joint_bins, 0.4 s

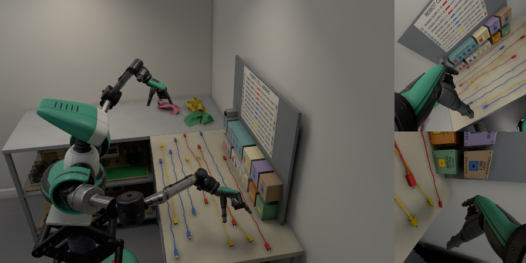R joints 117 42 -110 85 41 -69 27, 705 -314 145, 22 -73 -65, 97 25 5, 72, tips 15 -12 123, 16 105 124, 6 44 74, -10 40 66, -21 39 60. L joints 154 62 -90 102 101 -103 41, 429 264 414, 0 0 -100, -100 0 0, 72, tips 15 12 123, 16 -105 124, 6 -43 74, -10 -40 66, -22 -39 60. Torso joints 189. Base. Camera 405 -1278 1091, 12 87 -48, 99 -14 -1

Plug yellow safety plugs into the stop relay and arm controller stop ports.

127 130 126 131 141 113 142 190 128 128 128 128 128 128 128 128 128 128 128 128 128 128 128 129 128 128 128 128 127 128 190 128 128 128 128 128 128 128 128 128 128 128 128 128 128 128 127 128 128 128
